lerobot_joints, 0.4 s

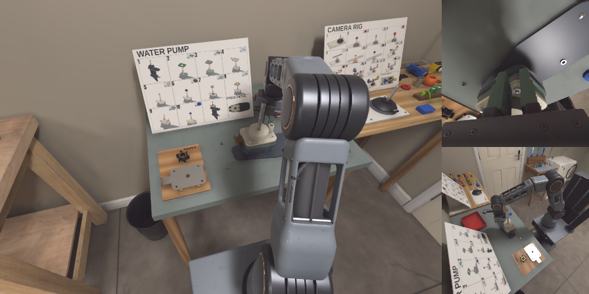R joints 18 26 90 1 66 -170, 520 -147 95, -2 3 -100, -48 -88 -1, 15. Torso joints 424. Base. Head -14 49. Camera 16 147 590, 64 -16 -75, -25 -97 0
{"j1.pos": 18.2, "j2.pos": 25.7, "j3.pos": 89.8, "j4.pos": 1.2, "j5.pos": 66.1, "j6.pos": -170.1, "grip.pos": 16, "t1.pos": 424.3, "forward.pos": 0.0, "left.pos": 0.0, "turn_left.pos": 0.0, "pan.pos": -14.3, "tilt.pos": 48.6}

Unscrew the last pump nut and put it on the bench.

{"j1.pos": 19.2, "j2.pos": 24.7, "j3.pos": 91.3, "j4.pos": 1.1, "j5.pos": 65.6, "j6.pos": -129.9, "grip.pos": 16, "t1.pos": 424.3, "forward.pos": 0.0, "left.pos": 0.0, "turn_left.pos": 0.0, "pan.pos": -14.3, "tilt.pos": 48.6}
